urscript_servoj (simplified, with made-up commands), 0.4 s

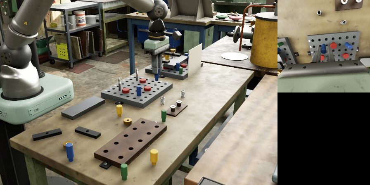R joints -17 30 20 93 -12 59 41, 502 286 95, 1 0 -100, -1 -100 0, 17. Torso joints 462. Base. Camera 1055 -666 483, -51 76 -40, 83 55 -2
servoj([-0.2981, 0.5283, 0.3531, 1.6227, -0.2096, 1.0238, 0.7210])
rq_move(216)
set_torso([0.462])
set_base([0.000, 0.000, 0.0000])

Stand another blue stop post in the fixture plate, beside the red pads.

servoj([-0.3399, 0.5470, 0.3504, 1.6599, -0.2194, 0.9695, 0.7723])
rq_move(255)
